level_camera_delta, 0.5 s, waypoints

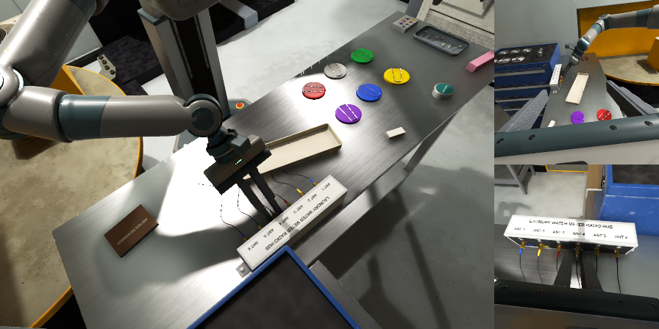R -2 570 238, 46 77 -44, -79 12 -60, 15. L 298 307 615, -72 38 -58, -64 -5 77, 128. Camera 600, -8 84 54, 100 10 0

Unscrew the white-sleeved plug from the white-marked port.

R498496498550501434500 L500500500
